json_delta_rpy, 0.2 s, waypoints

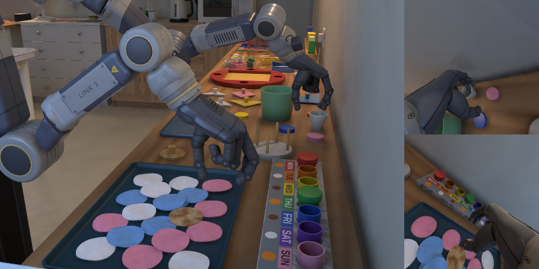R 521 -190 83, 0 0 -100, 100 0 0, 48, tips 15 16 125, 23 78 125, 6 78 125, -10 41 66, -21 39 60. L 676 251 83, 0 0 -100, -92 -40 0, 51, tips 15 -14 124, 24 -81 126, 6 -80 125, -10 -40 66, -22 -39 60. Base. Camera 621 -814 384, -19 92 -35, 98 21 -1

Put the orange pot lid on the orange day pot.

{"right": {"position": {"x": -0.2, "y": -0.3, "z": -0.3}, "rotation": {"roll": 0.3, "pitch": 0.5, "yaw": 0.0}, "thumb": {"thumb_x": 0.0, "thumb_y": 0.1, "thumb_z": 0.0}, "index": {"index_x": 0.0, "index_y": 0.1, "index_z": 0.0}, "middle": {"middle_x": 0.0, "middle_y": -0.1, "middle_z": 0.0}, "little": {"little_x": -0.6, "little_y": 0.0, "little_z": -0.1}}, "left": {"position": {"x": 13.9, "y": 94.6, "z": -10.7}, "rotation": {"roll": -0.2, "pitch": 0.0, "yaw": 8.0}, "thumb": {"thumb_x": 0.1, "thumb_y": -0.5, "thumb_z": 0.0}, "index": {"index_x": -0.1, "index_y": -0.3, "index_z": 0.0}, "middle": {"middle_x": 0.1, "middle_y": -1.0, "middle_z": 0.3}, "ring": {"ring_x": 0.0, "ring_y": -0.1, "ring_z": -0.9}, "little": {"little_x": 0.2, "little_y": 0.1, "little_z": 0.0}}, "base": {"forward": -0.1, "left": -0.1, "turn_left": 0.0}}
